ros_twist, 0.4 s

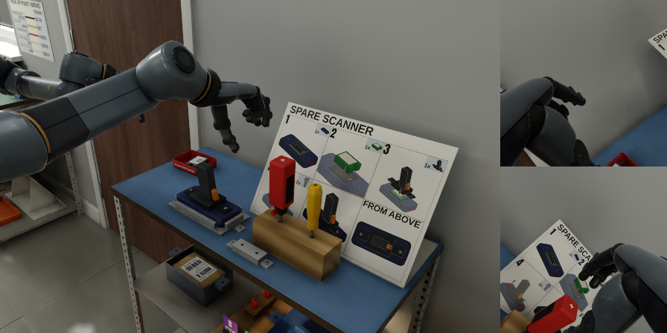R 637 -270 298, 37 -3 -93, 85 42 33, 67, tips 16 5 123, 27 88 125, 6 88 124, -13 40 67. L 545 146 234, 50 -9 -86, -86 -20 -47, 71, tips 17 13 122, 29 -105 124, 6 -43 75, -13 -40 67. Base. Camera 347 -958 610, 35 82 -46, 92 -39 0

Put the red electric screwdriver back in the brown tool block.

finished: true
